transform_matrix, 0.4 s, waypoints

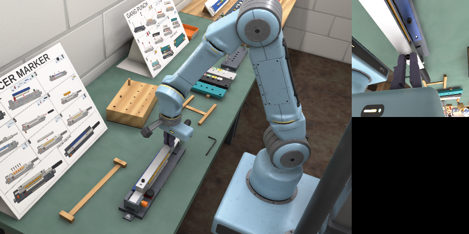R 405 77 945, 0 -1 -100, 98 -19 0, 9. Base. Camera 85 862 1717, 28 -73 -62, -90 -42 9
matrix: 0.194 0.981 0.001 0.405 0.981 -0.194 -0.007 0.077 -0.007 0.002 -1.000 0.945; gripper: 0.009
base: 0.000 0.000 0.000

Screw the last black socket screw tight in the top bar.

matrix: 0.911 0.411 -0.003 0.403 0.411 -0.911 0.002 0.075 -0.001 -0.003 -1.000 0.946; gripper: 0.000
